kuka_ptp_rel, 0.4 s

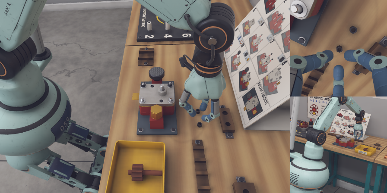R joints 6 24 88 2 56 -15, 518 -52 880, 0 1 -100, 99 15 0, 21, tips 0 -18 147, 16 9 147, -16 9 146. Torso joints 162. Base. Camera 467 -460 1359, -16 67 -72, 98 17 -7

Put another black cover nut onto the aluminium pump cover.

PTP_REL {A1 0.05, A2 0.80, A3 0.54, A4 0.28, A5 -1.36, A6 -9.47}
GRIP(21.1)
